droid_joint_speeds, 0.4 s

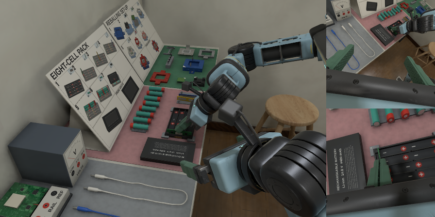R joints 103 12 -80 99 -146 93 81, 580 5 34, 61 0 -79, -1 -100 0, 1. L joints 56 73 12 116 -67 80 -15, 460 350 272, 45 -67 -59, -79 -61 9, 110. Torso joints 320. Base. Camera 468 725 634, 18 -79 -58, -98 -21 -2

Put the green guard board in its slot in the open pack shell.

[-0.01, 0.00, -0.01, -0.01, -0.01, -0.01, 0.00, 0.86, 0.00, 0.00, 0.00, 0.00, 0.00, 0.00, 0.00, 0.00, 0.000, 0.000, 0.000, 0.000]
